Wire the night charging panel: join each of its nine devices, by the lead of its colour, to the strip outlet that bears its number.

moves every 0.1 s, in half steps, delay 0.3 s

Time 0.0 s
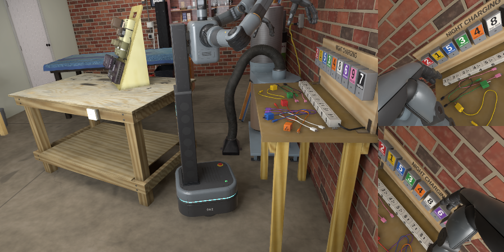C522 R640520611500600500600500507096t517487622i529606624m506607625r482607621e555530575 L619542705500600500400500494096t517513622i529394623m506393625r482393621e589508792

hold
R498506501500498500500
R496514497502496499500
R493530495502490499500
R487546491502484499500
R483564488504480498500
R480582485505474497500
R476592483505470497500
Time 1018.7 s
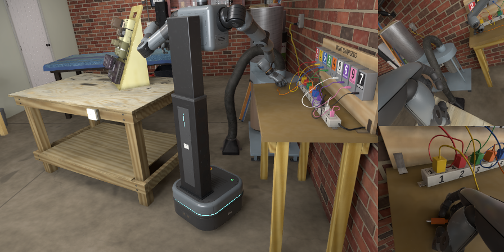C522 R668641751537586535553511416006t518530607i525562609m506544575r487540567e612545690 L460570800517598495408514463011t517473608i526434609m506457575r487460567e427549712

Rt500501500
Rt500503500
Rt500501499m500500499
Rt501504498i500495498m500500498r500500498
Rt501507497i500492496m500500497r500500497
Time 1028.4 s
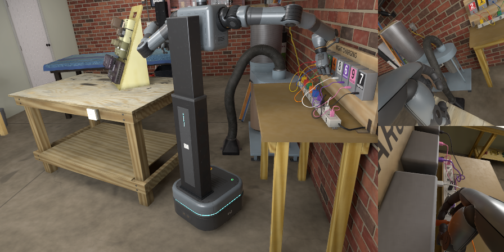C522 R700599642544589511449535421000t514537607i525555610m506545563r486543556e629512611 L460570800517598495408514463011t517473608i526434609m506457575r487460567e427549712

hold
R518498500
Rt508521487
hold
hold
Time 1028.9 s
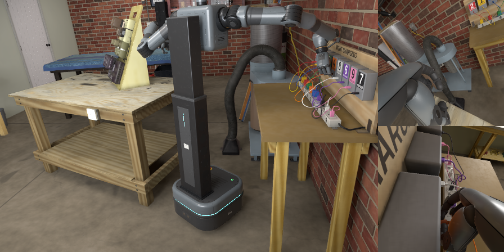C522 R701598642544589511449535421000t513537607i525555610m506545563r486543556e630513611 L460570800517598495408514463011t517473608i526434609m506457575r487460567e427549712

hold
hold
R507498501499500494500
R503500501499502489500
R500500500498502487500
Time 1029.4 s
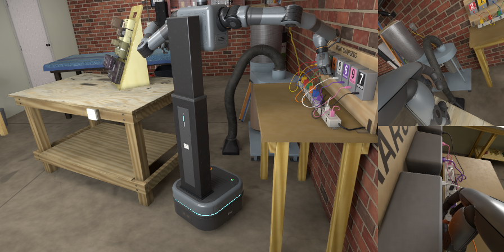C522 R701599642544589511449535421000t513537607i525555610m506545563r486543556e630513611 L460570800517598495408514463011t517473608i526434609m506457575r487460567e427549712

R497500499499502489500
R497500499499502494500
hold
hold
R497498499i498477482 L500500500
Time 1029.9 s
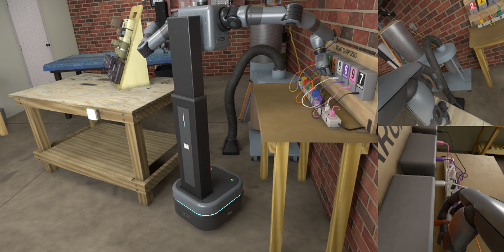C522 R701599642552585509451538422000t513537607i525555610m506545563r486543556e629511610 L461570800517598495408514463011t517473608i526434609m506457575r487460567e427549712

Rt508517490i499481486m500500502r500500502
Rt506505497i500495494m500499505r500499505
Rt505493500i501508498m500499510r500498508
Rt504489501i501511499m500499509r500500507
Rt504489502i501512500m500500506r500499505
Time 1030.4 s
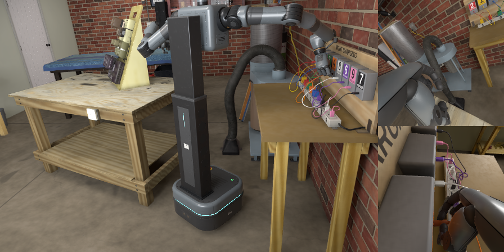C522 R701599642552585509451538422000t513537607i525555610m506545564r486542557e629511609 L461570800517598495408514463011t517473608i526434609m506457575r487460567e427549712

Rt501493501i501507501m500500503r500499503
R501500502t500498499i500502500r500499502
R501500502t500501499i500499500
hold
Rt500501500
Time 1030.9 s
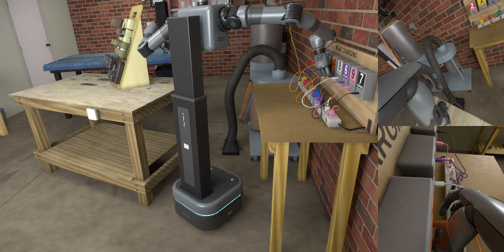C522 R701599642552585509451538422014t518525608i526567609m506544575r487540566e629511609 L461570800517598495408514463011t517473608i526434609m506457575r487460567e427549712

R496498500
R491494500
R484486499
R476480501
R470478501
R470476501
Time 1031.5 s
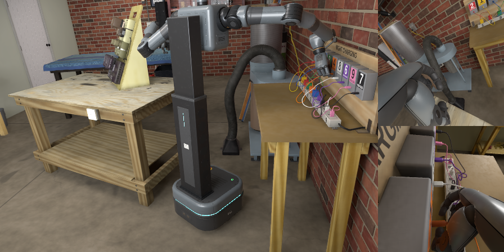C522 R700598642552585509451538422012t518526608i526566609m506544575r487540567e628510609 L461570800517598495408514463011t517473608i526434609m506457575r487460567e427549712

R476480501
R485488501
R491494500 L500500500
hold
hold
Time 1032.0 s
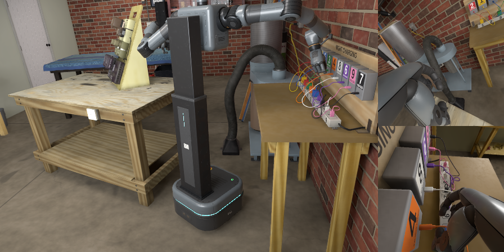C522 R693592642552585509451538422012t518526608i526566609m506544575r487540567e625504604 L460570800517598495408514463011t517473608i526434609m506457575r487460567e427549712

hold
hold
R494500501t500496500i501504500 Lt500505500i500496500
R486498502t500490500i501510500 Lt500510500i501490500
R474498506t499485505i501515505 Lt500515505i501485505
R461496510t499483512i501517513 Lt499517511i501483512
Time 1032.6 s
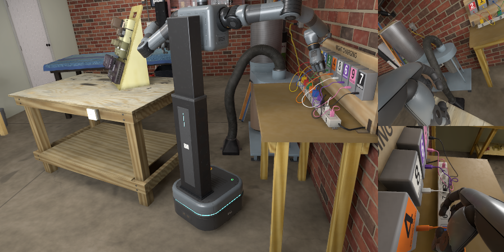C522 R692592642552585509451538422012t518526608i526566609m506544575r487540567e625504604 L461570800517598495408514463011t517473608i526434609m506457575r487460567e427549712

R445496515t499483515i501518515 Lt499517515i501483515
R434496521t500487511 Lt500514511i501490510
R428496530i501506504 Li500493504
R425496538t500496501
R422496546500500500500
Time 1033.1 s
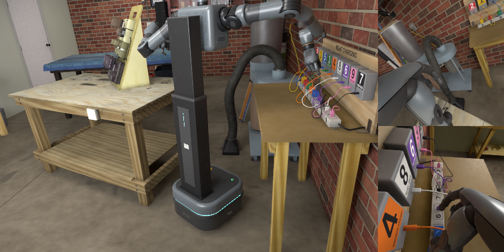C522 R681591645552585509451538422046t516504621i528591623m506544575r487540567e623500601 L461570800517598495408514463046t516496621i528410623m506457575r487460567e427549712

R423496553t500499500
R423498557
R425498561
R429498559
R432498553500500500500
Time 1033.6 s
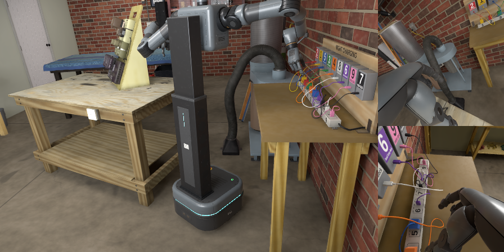C522 R662590655552585509451538422054t516499624i528594625m506544575r487540567e623500602 L461570800517598495408514463053t517501624i528406625m506457575r487460567e427549712

R443500543
R457500534
R469500524
R481500516
R492500506
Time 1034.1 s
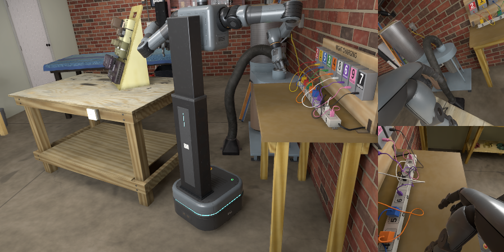C522 R643589669552585509451538422054t516499624i528594625m506544575r487540567e628508608 L461570800517598495408514463053t517501624i528406625m506457575r487460567e427549712

R498500501
hold
hold
hold
hold
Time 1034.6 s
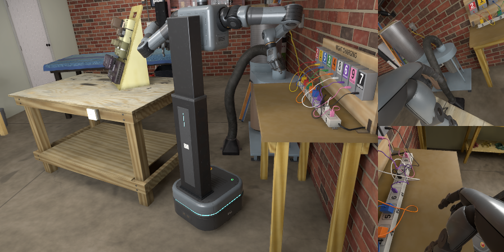C522 R639589673552585509451538422054t516499624i528594625m506544575r487540567e629511611 L461570800517598495408514463053t517501624i528406625m506457575r487460567e427549712

hold
hold
hold
hold
hold
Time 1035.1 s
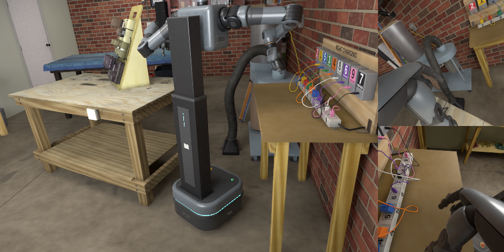C522 R639589673552585509451538422054t516499624i528594625m506544575r487540567e629511611 L461570800517598495408514463053t517501624i528406625m506457575r487460567e427549712

hold
hold
hold
hold
hold
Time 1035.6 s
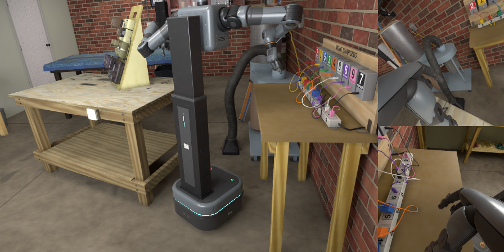C522 R639589673552585509451538422054t516499624i528594625m506544575r487540567e629511611 L461570800517598495408514463053t517501624i528406625m506457575r487460567e427549712

done
